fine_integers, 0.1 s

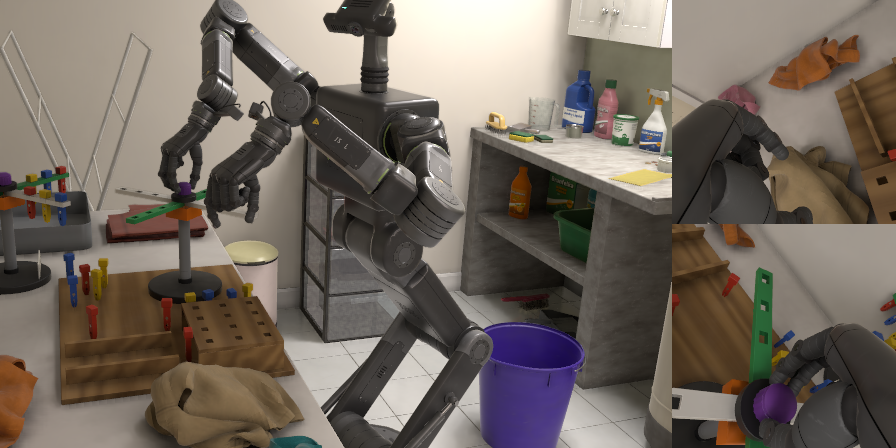R 421 -127 1067, -1 1 -100, 98 18 -1, 26, tips 16 27 124, 24 68 125, 5 67 125, -10 42 56, -22 42 51. L 497 311 1124, -1 0 -100, -100 0 1, 29, tips 15 -16 124, 16 -77 126, 7 -44 74, -10 -40 66, -21 -39 60. Base. Camera 1043 1523 1542, -51 -81 -30, -85 52 4
42146,-12666,106694,-20042,-24078,1,2593,1570,2656,12424,2381,6792,12545,542,6707,12494,-1040,4213,5606,-2208,4205,5092,49744,31098,112382,22190,-22218,-95,2928,1490,-1615,12416,1550,-7705,12566,666,-4380,7428,-954,-4007,6604,-2132,-3861,5984,0,0,0

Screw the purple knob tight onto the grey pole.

42218,-12589,106682,-25373,-18574,63,1122,1791,4537,11860,2269,5870,12312,545,5762,12133,-1013,4197,5630,-2155,4162,5118,49711,31142,112350,22184,-22207,-87,2922,1478,-1627,12416,1554,-7711,12564,667,-4383,7398,-958,-4007,6608,-2093,-3867,5906,-1,-1,-1
